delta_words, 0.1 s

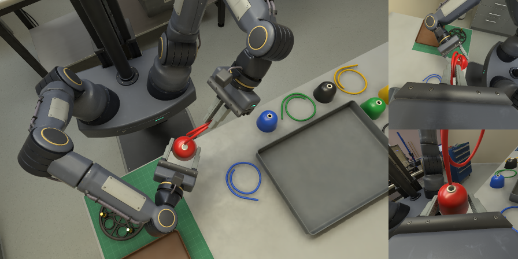R -78 759 276, 23 24 94, 94 19 -28, 71. L 1 595 282, -52 77 -37, -58 0 82, 11. Camera 1773, -6 91 40, 100 7 0

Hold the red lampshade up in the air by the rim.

R right 1 up 1 tipaway 0 close 3 L right 0 tipaway 0 close 10
